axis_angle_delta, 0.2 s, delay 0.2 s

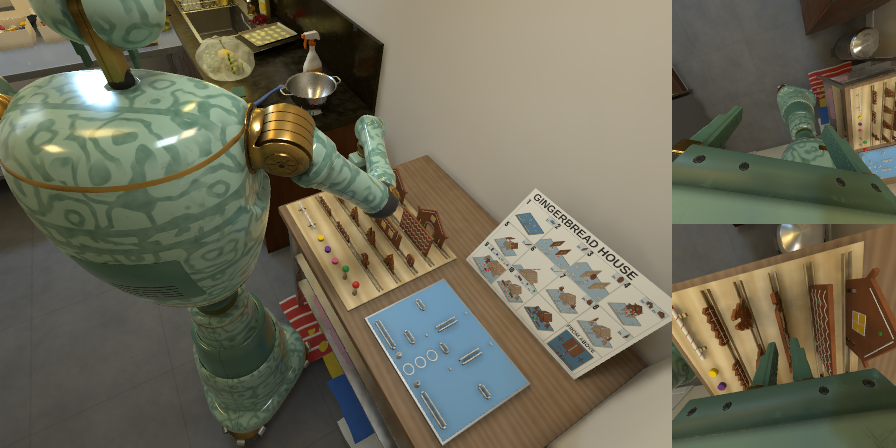R 397 -430 119, -1 0 -100, 51 -86 0, 18. L 347 223 520, 0 0 -100, 0 -100 0, 110. Base. Camera -477 -337 942, 64 0 -77, 4 -100 3

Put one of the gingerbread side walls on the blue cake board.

right position: -0.1 0.1 -1.3; rotation: -0.05 -0.06 -1.00 0.2
left position: 0.0 0.0 0.0
